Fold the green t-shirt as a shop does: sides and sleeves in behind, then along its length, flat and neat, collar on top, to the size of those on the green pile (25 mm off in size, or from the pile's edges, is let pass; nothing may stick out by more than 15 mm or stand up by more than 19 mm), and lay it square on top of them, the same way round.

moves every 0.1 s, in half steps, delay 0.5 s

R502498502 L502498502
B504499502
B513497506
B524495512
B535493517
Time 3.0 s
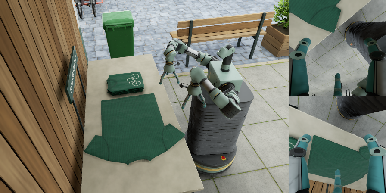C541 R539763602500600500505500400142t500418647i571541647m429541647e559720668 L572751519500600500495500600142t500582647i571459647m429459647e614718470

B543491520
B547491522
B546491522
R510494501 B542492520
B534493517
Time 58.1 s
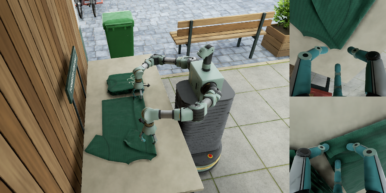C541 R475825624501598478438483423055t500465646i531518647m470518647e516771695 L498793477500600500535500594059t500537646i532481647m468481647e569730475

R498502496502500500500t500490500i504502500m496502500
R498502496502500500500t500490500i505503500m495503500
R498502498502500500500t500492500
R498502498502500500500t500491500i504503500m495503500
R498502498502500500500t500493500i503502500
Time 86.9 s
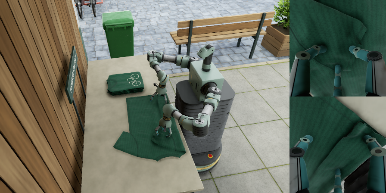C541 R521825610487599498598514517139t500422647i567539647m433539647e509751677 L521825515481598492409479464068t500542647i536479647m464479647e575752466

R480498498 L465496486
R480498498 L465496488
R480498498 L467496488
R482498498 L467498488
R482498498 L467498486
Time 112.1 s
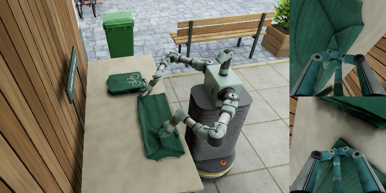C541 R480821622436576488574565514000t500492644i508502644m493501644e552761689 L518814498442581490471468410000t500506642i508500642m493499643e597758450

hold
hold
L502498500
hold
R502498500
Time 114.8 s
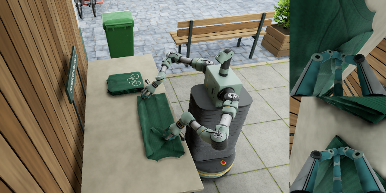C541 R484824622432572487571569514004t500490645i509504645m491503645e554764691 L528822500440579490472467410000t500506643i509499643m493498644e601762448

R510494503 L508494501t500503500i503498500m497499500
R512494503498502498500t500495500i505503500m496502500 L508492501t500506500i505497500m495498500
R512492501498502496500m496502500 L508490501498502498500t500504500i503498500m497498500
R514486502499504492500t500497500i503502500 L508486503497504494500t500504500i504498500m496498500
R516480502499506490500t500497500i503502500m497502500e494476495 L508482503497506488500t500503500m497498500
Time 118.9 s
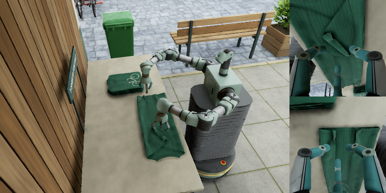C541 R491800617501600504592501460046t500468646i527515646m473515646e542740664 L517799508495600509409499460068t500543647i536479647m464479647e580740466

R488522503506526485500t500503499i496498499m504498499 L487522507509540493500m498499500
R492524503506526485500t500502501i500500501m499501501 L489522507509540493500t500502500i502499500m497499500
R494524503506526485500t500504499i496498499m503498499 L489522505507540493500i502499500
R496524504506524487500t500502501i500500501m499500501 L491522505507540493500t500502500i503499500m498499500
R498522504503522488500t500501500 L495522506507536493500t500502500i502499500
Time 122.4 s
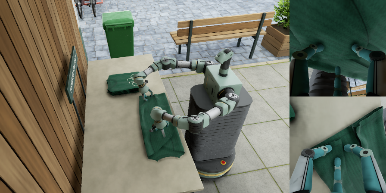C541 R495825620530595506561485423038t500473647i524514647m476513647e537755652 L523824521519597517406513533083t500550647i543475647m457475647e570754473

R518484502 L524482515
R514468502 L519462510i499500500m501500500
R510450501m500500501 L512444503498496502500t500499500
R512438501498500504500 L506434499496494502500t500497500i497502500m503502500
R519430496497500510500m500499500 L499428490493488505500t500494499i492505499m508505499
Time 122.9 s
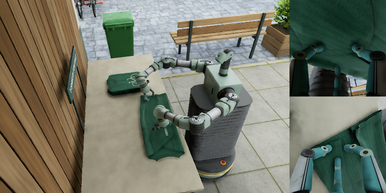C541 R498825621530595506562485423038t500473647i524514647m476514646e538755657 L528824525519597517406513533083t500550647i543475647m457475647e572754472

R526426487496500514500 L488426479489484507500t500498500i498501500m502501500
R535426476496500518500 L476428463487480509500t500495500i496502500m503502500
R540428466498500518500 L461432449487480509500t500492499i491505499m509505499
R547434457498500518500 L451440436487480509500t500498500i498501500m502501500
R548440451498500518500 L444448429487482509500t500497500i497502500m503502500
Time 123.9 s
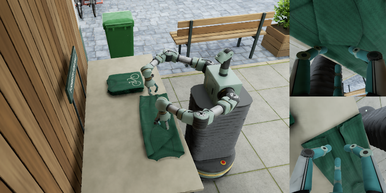C541 R506806616519598504563491423039t500472647i524514647m476513646e542743667 L526804519512599511402509519062t500540646i533481646m467481646e575741470

Lm493496502
hold
hold
hold
hold
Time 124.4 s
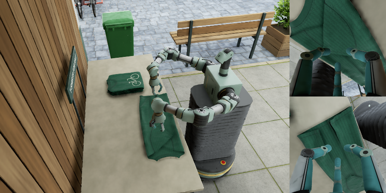C541 R513799609511599502564495423039t500472647i524514647m476513646e544739668 L516799507507600506401506510045t500533645i525485645m474485645e575737472

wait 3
B500502499
B501510495
B502522489
B503534483
B504544478
B505552474
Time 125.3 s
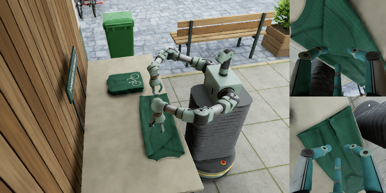C541 R513799608511599502564495423039t500472647i524514647m476513646e543739668 L515799507507600506401506509058t500537647i532481647m468481647e575737472

B506559470
B506563468
B507564467
B507563468
B506560470
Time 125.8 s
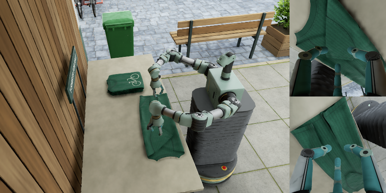C541 R516799599511599501559495420039t500472647i524514647m476513646e548739659 L512799498507600505401506515058t500537647i532481647m468481647e571737462

B505554473
R504498504500500502500 B505546476
B504537481
B502526487
R504498504 B501514493
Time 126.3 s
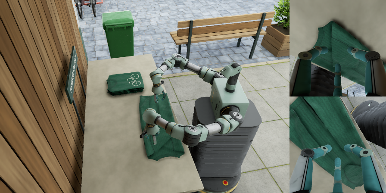C541 R518798580511599500549495413039t500472647i524514647m476513646e558739636 L503799481508600505404506527058t500537647i532481647m468481647e556737438

hold
hold
hold
L502498498
hold
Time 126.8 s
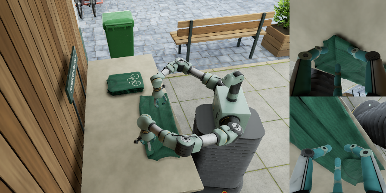C541 R519799569510599500543495410039t500472647i524514647m476513646e563740621 L496799470508600504406506534058t500537647i532481647m468481647e545737423

hold
hold
hold
hold
R514498485500498500500 L502500500500498500500
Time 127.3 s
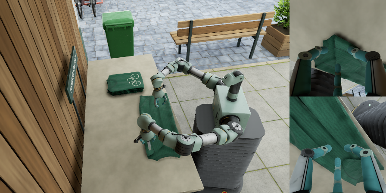C541 R519799569510599499543495410039t500472647i524514647m476513646e563739620 L496798471508600504406506534058t500537647i532481647m468481647e545737422

R524498466500496500500 L500504500500494502500t500499500
R536498448500494502500 L500506500500492502500
R541498436500494502500 L500508502500490502500i499501500m501501500
R548498429500494502500 L500510502498488504500m501500500
R551500421500492502500 L498512504498488504500
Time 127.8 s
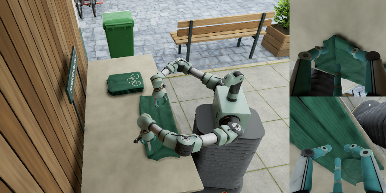C541 R519798569510599499543495410039t500472647i524514647m476513646e563739620 L496799471508600504406506534058t500537647i532481647m468481647e545737422

R556502416500492502500 L498514504498486504500t500499500m501500500
R556504410500490500500t500499500i501500500m499501500 L498514504500486504500i499501500m501501500
R559504406500490500500 L498514502500484504500t500496499i494503498m505503498
R560504400498490502500i501501500 L496516502498484504500t500498500i499501500m501501500
R560506398498490502500 L496516502498482504500t500497499i495502499m504503499
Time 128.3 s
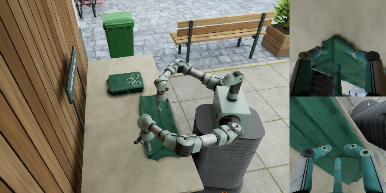C541 R526799558509600500546496411039t500472647i524514647m476513646e561740617 L495800471506600504404505528057t500537647i531482647m468482647e545738422

R560508396498488502500 L496518504498482504500t500501501i501499501m499499501
R560510394500488502500 L497518506498482504500t500500501m500500501
R558510394500488502500t500499500i501500500m499501500 L497518506497482506500t500501500i501500500
R558512394500488502500 L496518504497482506500t500499500
R554514395498488502500 L496516504499482506500i499501500m501501500
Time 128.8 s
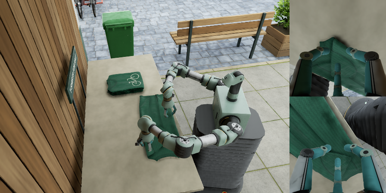C541 R536800540508600501552496414041t500472647i525514647m476514646e555741607 L494804471503600503402503518050t500534646i528484646m471483646e544740422

R552516397498488502500 L496516504500482504500t500495499i495503499m506503498
R547516401498490502500m499500500 L495516506500482504500t500498500i499500500m502501500
R545516404498490502500 L497516506498484504500t500496499i496502499m505503499
R543516408500490502500 L497516506498484504500t500501500i500500501m499500500
R540520416 L500514504498484504500t500500501i501499500m499499500
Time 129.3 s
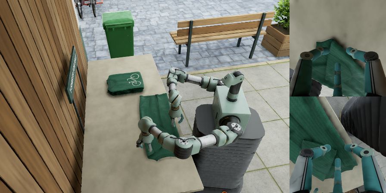C541 R547802519507600501558497419043t500471647i525514647m475515646e549743590 L493808472500600502400500506050t500534646i528484646m471483647e543743422

R535526421 L498512504498486504500i501500500m499500500
R530532429 L498510504498486504500i501500500m499499500
R526536434 L498510504500488504500t500499499i499501500m501500500
R523536442 L498510504500490504500t500499500i500500501m500500501
R520534450 L500508504500490502500
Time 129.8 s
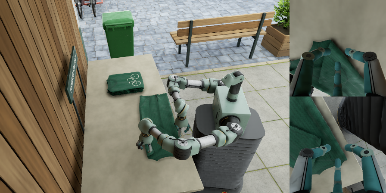C541 R556806499505600501564497423043t500471647i526514647m474515647e546745570 L491812472498600501400498494043t500530646i525485646m475486646e543745422

R514522467
R510512483
L502498502
hold
hold
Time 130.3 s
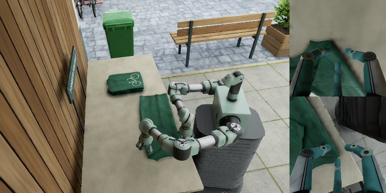C541 R561813486505600502565498424043t500471647i526514647m474515647e546750555 L490814473495600500401495485043t500530647i526485647m474485647e542747423

R502504500 L502504500
R500512500 L504512502
R498522500 L504520502
R498528500 L504526504
R498532500 L504532504
R498534500 L503536506
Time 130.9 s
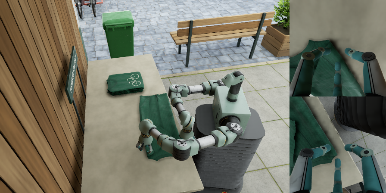C541 R562815482505600501565498424043t500471647i526514647m474515647e547752550 L490815473495600500402495483044t500530647i526485647m474485647e542747423

R498534500 L504536504
R498534500 L504532504
R498530500 L504528504
R500526500 L504524504
R500516500
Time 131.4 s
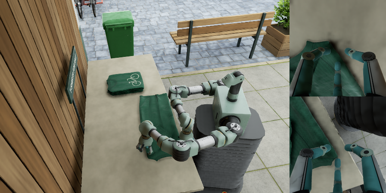C541 R561819482505600501565498424043t500471647i526514647m474515647e547755550 L490819473495600500402495483044t500530647i526485647m474485647e542750423

Rt500499500
L502506500m499499500
Li500499499m498499500
Rt500498501
Lm498498501
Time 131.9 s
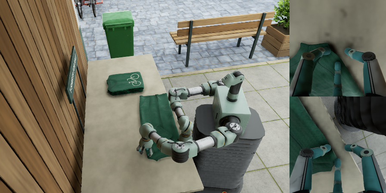C541 R560826482505600501565498424043t500471647i526514647m474515646e547760550 L491826474495600500402495483043t500530647i526485647m474485647e541754424

Ri499499500 Lt500499500i501499501m498499501
R500504504t500504499i492496497m506497498 L502504502t500495498i496502499m503502499
Rt500510497i485492494m513493495 L504504504t500497500i499501501m501501501
R497504506t500518493i477487488m522487489 Lt500496499i496502499m503502500
R499502506t500522490i474485483m527484484 L504502504t500490497i488507496m512507496
R499500506t500517493i481489489m519489489 L506504505t500499500i497501501m502501501
R499498506t500507498i492496497m509496497 L505502507t500498500i498501500m501501500
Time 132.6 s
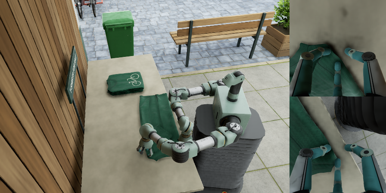C541 R560827482505600501565498424043t500471646i525514647m474515646e547760549 L491827474495600500402495483043t500530647i526485646m475486646e541755424

R499496506t500501502i496499501m504500501 L505500507t500492497i490505496m510505496
R497496506t500500502i498500502m502500502 L505502507t500498501i499500502m500500503
R497496506t500502501i497500502m502500502 L505500507t500501502m499499503
R497498506i498500502m502500501 L503498506t500500501i499500501m500500501
R497498506t500501500i501502502m500502502 L505502507t500500501i500499502m498499502
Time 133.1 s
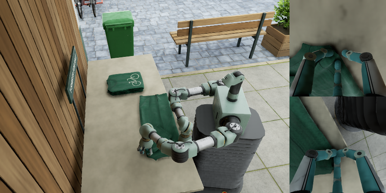C541 R560828482505600501565498424000t500490639i505501637m494502637e547761550 L491827475495600500402495483025t500520645i518490644m482490644e541755424

R497498508t500498501i506504503m496504503 L505502509t500495498i494502498m504502499
Rt500495502i509506504m494505504 Lt500499501i499499501m499499502
R499498506t500495503i506504504m495503503 L505502509t500496499i495502499m502501500
R499498506 L505500509t500489495i486507493m512506494
R497498506t500500502i499500501m500500501 L505502509t500497501i497500501m501500502
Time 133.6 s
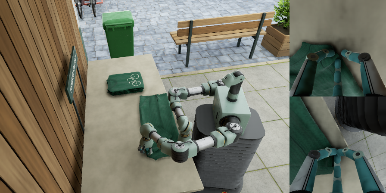C541 R559827483505600501565498424000t500489643i505502642m492503642e547760551 L491827476495600500402495483021t500520646i516491645m485492645e541755425

R497500508t500505498i491495495m508495496 L505500509i499499502
R497500508t500513493i481489488m518489489 L505498509t500498500i494502498m504502499
Rt500519488i475485481m525485481 L505502509t500484491i479510487m519510488
R497498506t500518489i478487482m523487482 L505502509t500475484i470516476m528515477
Rt500519488i476487480m524487480 Lt500479486i471515477
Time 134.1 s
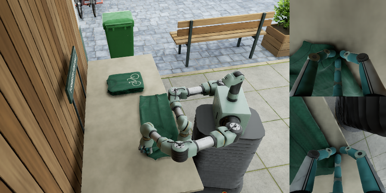C541 R558827484505600501565498424013t500486646i513507647m488507646e546760552 L492827477495600499402495483010t500513644i512494645m489494644e540755425

R497498506 L505498507
R497498506i476487479m524487479 L505500509
R497498506
R499498506 L505500507
hold
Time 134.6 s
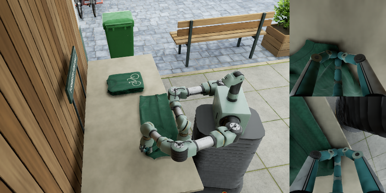C541 R558828485505600501565498424000t500493643i505502642m495502642e546760553 L492827478495600499402495483001t500508644i509496644m493498643e540755426

hold
hold
hold
R502484502494500499500 L502486502494500499500
R504472502490500499500 L502474502490500499500
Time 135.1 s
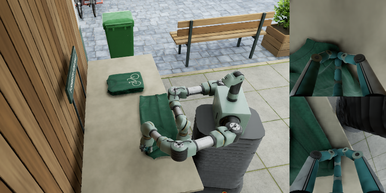C541 R557828486505600501565498424000t500493643i505502642m495502642e546760554 L492827479495600499402495483001t500507644i509496644m493498643e540755426

R504462504486500498500 L502462504486500498500
R504458504484500498500 L502458504484500498500
R502458502482500498500 L502456504482500498500
R502458502480500498500t500498503i502502504m498502504 L502456502482500496500
R502458502480500498500 L502456502480500496500
R504458502480500498500t500499503 L504456502480500496500
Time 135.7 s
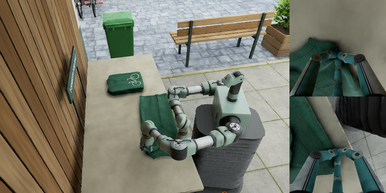C541 R557825486506600498565495424000t500493643i505502642m495502642e546760556 L492826479496600496402495483000t500507644i509496644m493498643e539754427

R504458502480502498500t500503501i497499501m503499501 L504456502480498496500
R504458502480502500500t500504500i496498500m504498500 L504456500480498496500
R502468502484502500500t500503499i497498499m503498499 L502466500484500496500
Rt500506497i494496496m506496496 L502478500490500499500
R502490500496500500500t500505498i494497497m506497497
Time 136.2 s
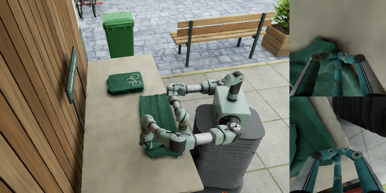C541 R557818486507599486565485425002t500491646i507504646m493504646e545759563 L492818479498599485401495484000t500507644i509496644m493498643e538746434

Rt500505498
hold
hold
R502498502502500500500t500504498i495497497m504497497 L504500502
R502500502504500500500t500502499i497498498m503498498 L504504502502500500500
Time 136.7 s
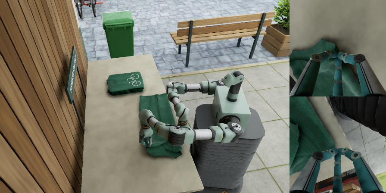C541 R557812486507597475564477427000t500492647i506503647m494504647e545760569 L492812479500597475401496484000t500507644i509496644m493498643e537740441

R502502500506498501500t500495499i504502499m496502499 L504508500504500500500
R502504500508498501500t500496500i503502500m497502500 L504510500506500501500
R502504498510498501500t500493500i506504500m494504500 L504510500506500503500
R500504500510498503500t500496500i503502500m497502500 L504510500506500503500
R502504500510498503500t500493500i507504500m493504500 L504510500506500503500
R502504500510498503500t500497500i503501500m497501500 L504510500506500501500
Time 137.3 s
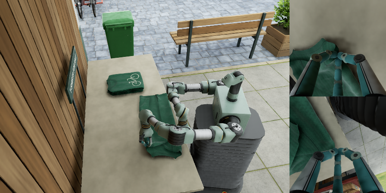C541 R557812485507597476564477427000t500492647i506504647m493504647e545759569 L493812479500597474401495484000t500507644i509496644m493498643e537740441

R502504500510498501500t500493500i507504500m493504500 L504510502506500501500
R500502500508498501500t500498500i502501500m498501500 L504510502506500501500
R502502500508498501500t500494500i506504500m494504500 L504512500506500503500
R502504500510498501500t500498500i502501500m498501500 L504512500506500503500
R502504500510498501500t500493500i507504500m493504500 L504512500506500503500
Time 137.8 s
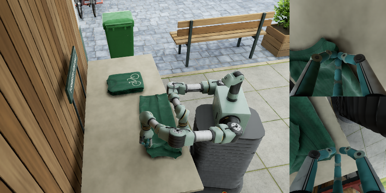C541 R557813485507598482565482426013t500485647i512507647m488507647e545757565 L493814479499598478401495483000t500507644i509496644m493498643e537742438

R502504498510496501500t500498500i502501500m498501500 L504510502506500501500
R502504498508496501500t500493500i507504500m493504500 L504510500506500501500
R502504500508498501500t500498500i502501500m498501500 L504510502506500501500
R500504500510498501500t500493500i507504500m493504500 L504510500506500503500
R502504500510498503500t500498500i502501500m498501500 L504510502506500503500
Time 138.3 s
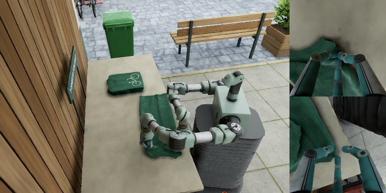C541 R557814485506599489566487426028t500477647i519511647m481511647e545755561 L493817479498598482402495483000t500507644i509496644m493498643e538745435

R502502498510498503500t500493500i506504500m494504500 L504510500506502503500
R502502500510498503500 L504510500506500501500
R502502500i504502500m496502500 L504508500506500501500
hold
hold
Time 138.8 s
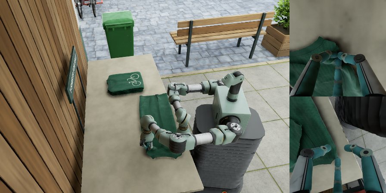C541 R557815485506600495568492427042t500471647i525514647m475514647e546754557 L493820479497599486402495483000t500507644i509496644m493498643e538747433

L502498502
hold
hold
R502504500500504500500
R500510498500508500500
